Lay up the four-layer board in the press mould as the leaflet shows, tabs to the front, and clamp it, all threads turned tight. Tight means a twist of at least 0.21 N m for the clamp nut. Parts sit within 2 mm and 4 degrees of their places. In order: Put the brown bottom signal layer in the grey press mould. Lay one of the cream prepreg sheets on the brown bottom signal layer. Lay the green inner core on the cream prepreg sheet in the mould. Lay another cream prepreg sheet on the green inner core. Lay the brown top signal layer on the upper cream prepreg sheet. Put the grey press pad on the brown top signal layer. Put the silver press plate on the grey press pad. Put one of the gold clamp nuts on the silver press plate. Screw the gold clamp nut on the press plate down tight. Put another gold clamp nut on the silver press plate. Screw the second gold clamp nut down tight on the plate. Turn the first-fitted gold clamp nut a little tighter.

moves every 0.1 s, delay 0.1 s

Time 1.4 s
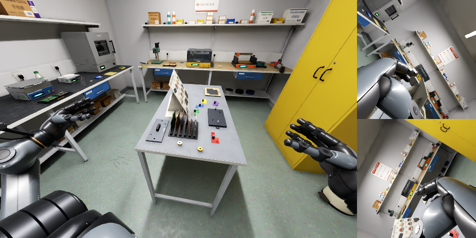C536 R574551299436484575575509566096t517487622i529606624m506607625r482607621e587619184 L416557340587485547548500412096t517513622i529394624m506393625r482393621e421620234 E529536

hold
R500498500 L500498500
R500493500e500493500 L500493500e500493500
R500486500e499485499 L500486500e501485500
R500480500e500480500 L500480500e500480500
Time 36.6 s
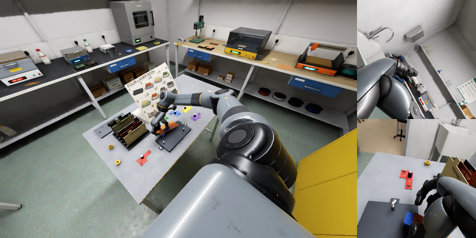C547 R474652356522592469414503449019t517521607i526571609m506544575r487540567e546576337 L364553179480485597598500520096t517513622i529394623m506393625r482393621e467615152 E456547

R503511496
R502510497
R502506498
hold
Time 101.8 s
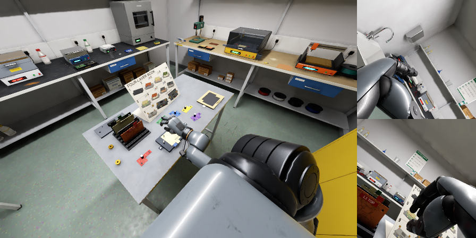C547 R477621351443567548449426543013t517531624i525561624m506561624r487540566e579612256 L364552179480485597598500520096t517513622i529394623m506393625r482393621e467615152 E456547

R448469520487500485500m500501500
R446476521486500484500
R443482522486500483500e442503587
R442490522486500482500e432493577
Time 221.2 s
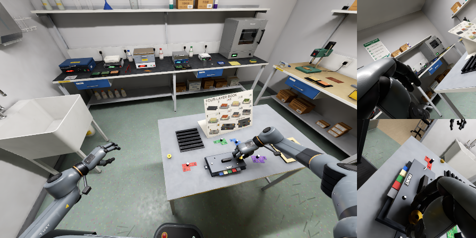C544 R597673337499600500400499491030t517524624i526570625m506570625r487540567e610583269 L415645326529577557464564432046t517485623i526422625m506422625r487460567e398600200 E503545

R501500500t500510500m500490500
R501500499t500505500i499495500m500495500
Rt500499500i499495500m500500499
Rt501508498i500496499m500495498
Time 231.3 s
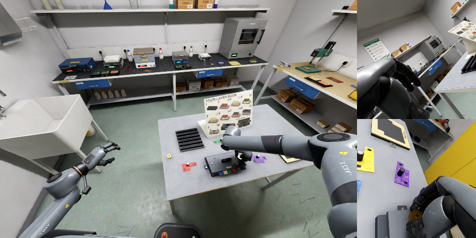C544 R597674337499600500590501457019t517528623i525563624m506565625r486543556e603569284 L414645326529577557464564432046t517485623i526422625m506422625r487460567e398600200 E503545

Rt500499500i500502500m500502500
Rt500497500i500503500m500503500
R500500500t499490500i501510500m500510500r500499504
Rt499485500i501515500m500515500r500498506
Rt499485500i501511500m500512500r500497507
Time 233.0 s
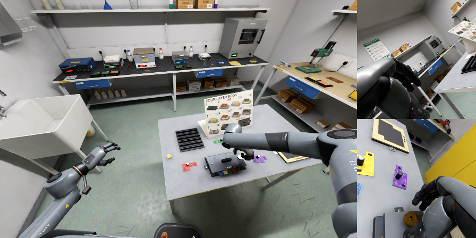C544 R595665337498600500592502461046t516515623i526578624m506578624r487540566e606563283 L414645326529577557464564432046t517485623i526422625m506422625r487460567e398600200 E503545

R456491503498475508500
R444501504497468509500e493497507 L500500500
R440503505497466509500e488500511
R439503506496466508500e486501512
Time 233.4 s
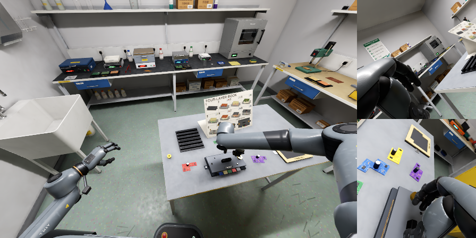C544 R572663339487599493599513504046t516515623i526578624m506578624r487540566e604561286 L415645326529577557464564432046t517485623i526422625m506422625r487460567e398600200 E503545

R439504505496465507500e482504514
R438503505497465505500e479504515
R437503504498465504500e475505516
R436503504500465502500e472506516
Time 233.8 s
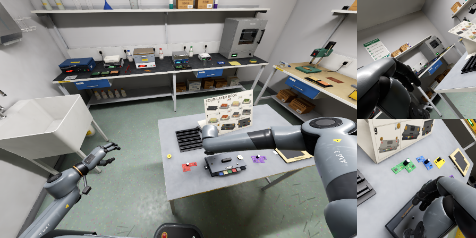C544 R545664340487597480581522554046t516515623i526578624m506578624r487540566e594563293 L415645326529577557464564432046t517485623i526422625m506422625r487460567e398600200 E503545

R437502504502465501500e470506515
R437503503504465500500e468505514
R437503503506465500500e468505512
R438503502508466501500e470507509
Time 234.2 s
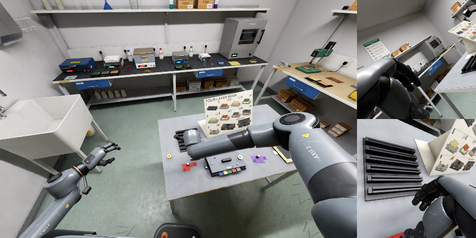C544 R517666341498598481542518589046t516515623i526578624m506578624r487541566e580566299 L415645326529577557464564432046t517485623i526422625m506422625r487460567e398600200 E503545

R438502502509465503500e471508507
R441504500509467503500e474508504
R444505500510469504500e476510502
R458509500508476504500e481512500
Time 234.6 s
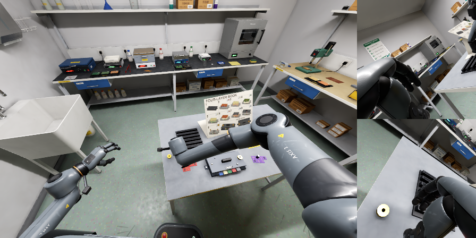C544 R491668342501600495492505600046t516515623i526578624m506578624r487541566e567569301 L415645326529577557464564432046t517485623i526422625m506422625r487460567e398600200 E503545

R476516500505486503500
R490515500502493502500
R498507501
hold
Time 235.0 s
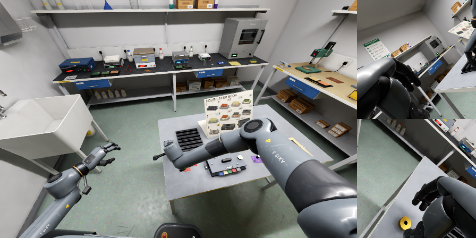C544 R484673342500600499478501597046t516515623i526578624m506578624r487541566e563574300 L415645326529577557464564432046t517485623i526422625m506422625r487460567e398600200 E503545

hold
R500500500
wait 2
R501500501
hold
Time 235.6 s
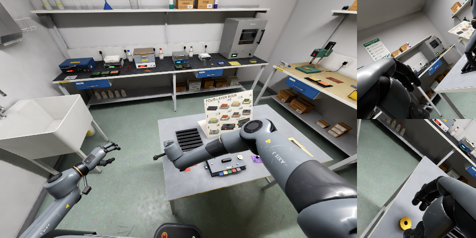C544 R484673343499600499478501598046t516515623i526578624m506578624r487541566e563574300 L415645326529577557464564432046t517485623i526422625m506422625r487460567e398600200 E503545

R501500500
hold
hold
R500508500t500503500i500497500m500497500
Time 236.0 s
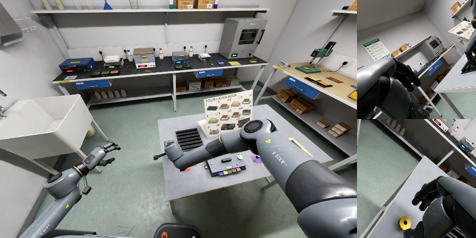C544 R484673343499600499478501598046t516515623i526578624m506578624r487541566e563574300 L415645326529577557464564432046t517485623i526422625m506422625r487460567e398600200 E503545

R500515500i500499500m500499500
R500517499t501514498i499493499m500494499r500500498
R500516499t500502500i500497500m500498500r500500501
R500514500t501510499i500494500m500495500r500500499e494508497
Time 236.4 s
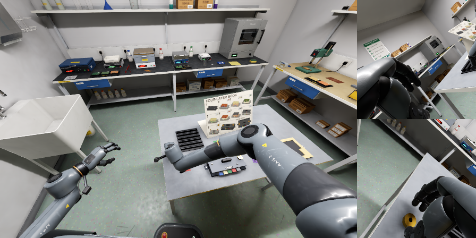C544 R484680343499600499478501598033t517524622i526573624m506574624r487541565e562579298 L415645326529577557464564432046t517485623i526422625m506422625r487460567e398600200 E503545

R500513500t500496501i500501501m500500501r500500501e494507498
R500507500
hold
R501500500m500501500
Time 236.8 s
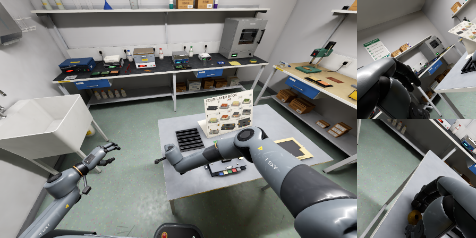C544 R484683342499600499478501598036t517521623i526574625m506573624r487540566e560581298 L415645326529577557464564432046t517485623i526422625m506422625r487460567e398600200 E503545

hold
Rt500499500
hold
Rt500505500i499494500m500495500
Rt500505500
Ri499494499
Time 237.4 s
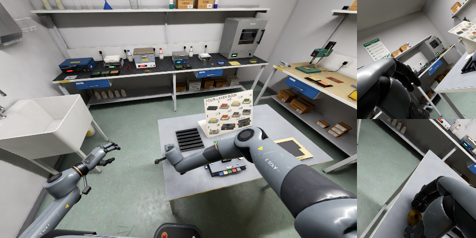C544 R484683343499600499478501598033t517522623i526572625m506572624r487541566e560581298 L415645326529577557464564432046t517485623i526422625m506422625r487460567e398600200 E503545

Rt500503500i499494499m500495500
Rt500503500i499494500m500495500
Rt500503500i500496500m500495500
Rt500504500i500499500m500495500
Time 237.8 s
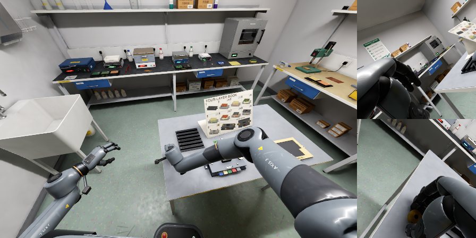C544 R484683343499600499478501598023t517526623i525565625m506566625r487541566e560581298 L415645326529577557464564432046t517485623i526422625m506422625r487460567e398600200 E503545

Rt500501500i500499500m500499500
Rt501513497i499493498m500495498r500500499
Rt502523492i499488496m500490495r500500497
Rt502520494i499489497m500491496
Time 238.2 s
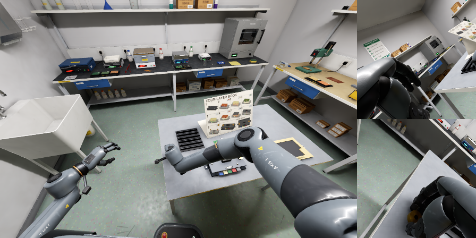C544 R484683343499600499478501598019t517528623i525563624m506564624r487541565e560581298 L415645326529577557464564432046t517485623i526422625m506422625r487460567e398600200 E503545

Rt502522492i499489496m500489495r500500497
Ri499488496r500500497
hold
Rr500500497
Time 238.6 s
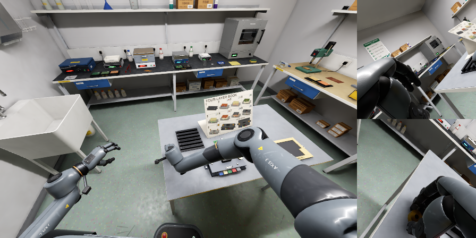C544 R484683343499600499478501598018t517529623i525563624m506564624r487541561e560581298 L415645326529577557464564432046t517485623i526422625m506422625r487460567e398600200 E503545

hold
R500495500r500500497
R500487500
R502477500500499500500
R505467499500498500500r500501498e514474508
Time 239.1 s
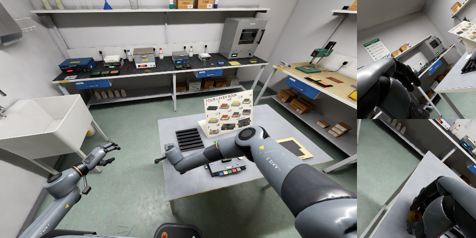C544 R484679342499600499478501598018t517529623i525563624m506564624r487541558e563577299 L415645326529577557464564432046t517485623i526422625m506422625r487460567e398600200 E503545

R518468496500490500500t503523492m500488495e528468506
R539478491500478500500t503525491i499487495m500487494e548467499
R554487487500471500500t504528490i499485495m500486494r500502499e557471491
R560492485499468500500t504530488i499484494m500485493
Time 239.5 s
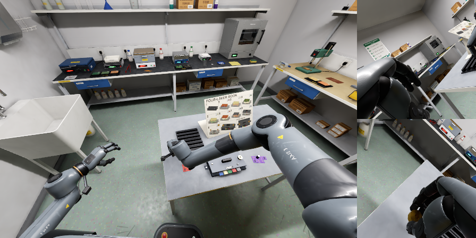C544 R496667340499600500457499590018t517529623i525562624m506564624r487542557e581564299 L415645326529577557464564432046t517485623i526422625m506422625r487460567e399600200 E503545

R561495484499466500500r500501500
R560497483499466500500
R560497483499466500500
R560496484499467500500
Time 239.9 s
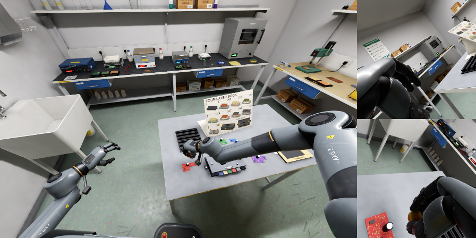C544 R521664334499600501419499558017t517529623i525563624m506564624r486543556e603558287 L414645326529577557464564432046t517485623i526422625m506422625r487460567e398600200 E503545

R559498485499468500500
R556500486499469500500
R545505489499475499500
R528513493498484499500
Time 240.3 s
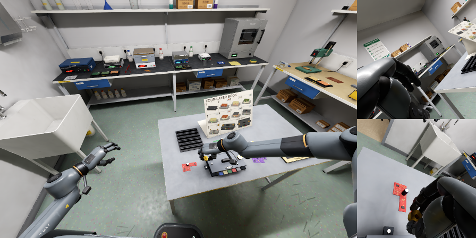C544 R545663328498600502401498515017t517529623i525563624m506564624r486543556e612556278 L414645326529577557464564432046t517485623i526422625m506422625r487460567e398600200 E503545

R514515496498492499500
hold
hold
R500500499500500500500
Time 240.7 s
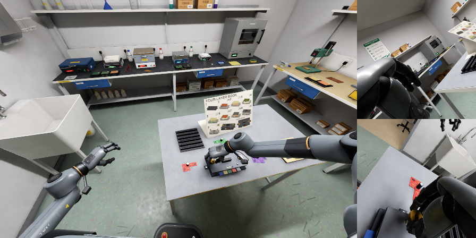C544 R551668326499600500400499505017t517529623i525563624m506564624r486543556e611558278 L415645326529577557464564432046t517485623i526422625m506422625r487460567e398600200 E503545

hold
hold
hold
R501503501
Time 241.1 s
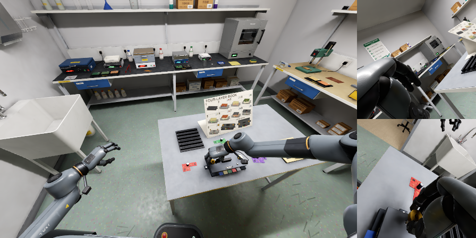C544 R551668326499600500400499505017t517529623i525563624m506564624r486543556e611558278 L415645326529577557464564432046t517485623i526422625m506422625r487460567e398600200 E503545

R501506501
R500507501
R500505501
R500504500
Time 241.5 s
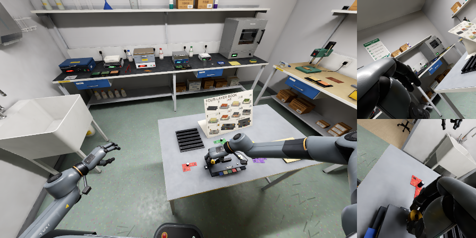C544 R551670327499600500400499505017t517529623i525563624m506564624r486543556e610561279 L415645326529577557464564432046t517485623i526422625m506422625r487460567e398600200 E503545

R500504500
R500504500
R500503500
hold
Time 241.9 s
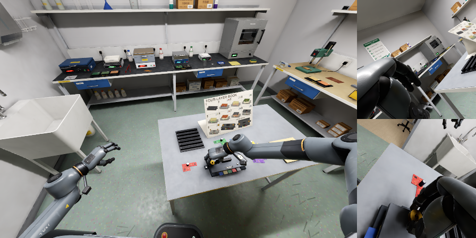C544 R551672327499600500400499505017t517529623i525563624m506564624r486543556e610562279 L415645326529577557464564432046t517485623i526422625m506422625r487460567e398600200 E503545

hold
R500500500500514500500
R500500500500530500500
R500500501501541500500
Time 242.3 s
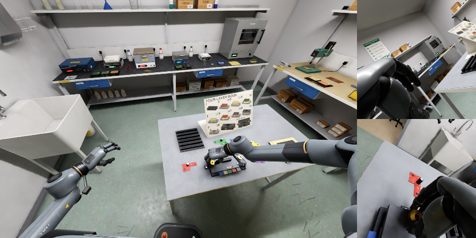C544 R551672327499600499404499527017t517529623i525563624m506564624r486543556e613562275 L415645326529577557464564432046t517485623i526422625m506422625r487460567e398600200 E503545

R500500501501548500500
R500500501500551500500
R500500501500552500500e509522475
R500500501501552500500
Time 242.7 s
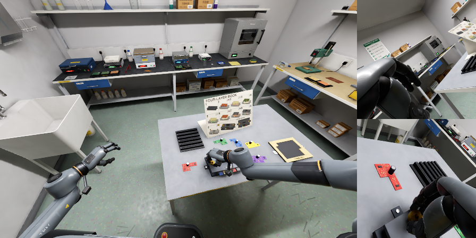C544 R551672327498600499449500586017t517529623i525562624m506563624r486543556e619569264 L415645326529577557464564432046t517485623i526422625m506422625r487460567e398600200 E503545

R500500502501552500500
R500500502501552500500e488528503
R501500502500552499500
R501501502500552499500
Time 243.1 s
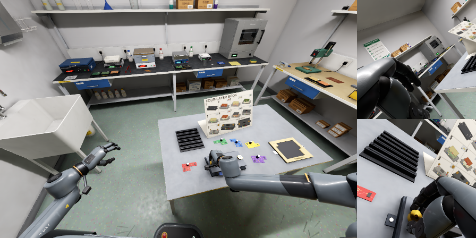C544 R551673327498600500526500597017t517529623i525562624m506563624r486543556e615581263 L415645326529577557464564432046t517485623i526422625m506422625r487460567e398600200 E503545

R501500501500552499500e473534511
R502500501500552499500
R502501501500550499500e467531510
R502500500500544499500 L501499500
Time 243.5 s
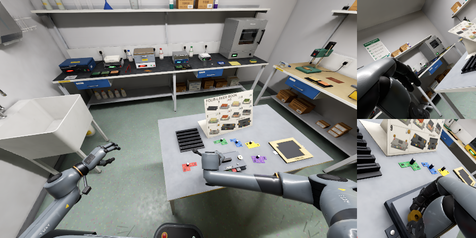C544 R552673327498600501586501550017t517529623i525562624m506563624r486543556e603596267 L415645326529577557464564432046t517485623i526422625m506422625r487460567e398600200 E503545

R501500500500535499500
R501500500500519500500
R501500500500506500500
hold
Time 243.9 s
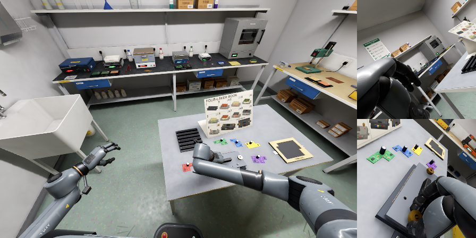C544 R552673327498600501598501519017t516529623i525562624m506563624r486543556e596602267 L415645326529577557464564432046t517485623i526422625m506422625r487460567e398600200 E503545

hold
R501501500t504523492i499488496m500489495
R502501501500498499500t501508498i500496499m500496499e502496503
R501501501500486500500t500499500i500501500m500501500e510490502
R501501501499471500500t500499500i500502500
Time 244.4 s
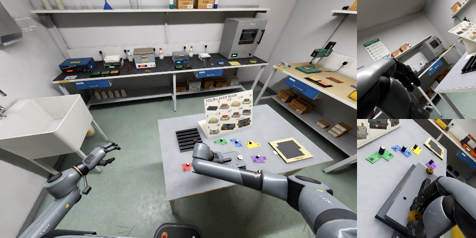C544 R552673328499600501598500522019t517527623i525562624m506563624r486543556e597600268 L415645326529577557464564432046t517485623i526422625m506422625r487460567e399600200 E503545

R500501501499457500500t500499500i500502500m500502500
R500501500500449500500t500499500i500503500m500502500e533469493
R500500499500447500500t499498499i500504500m500504500
R500499498500446500500
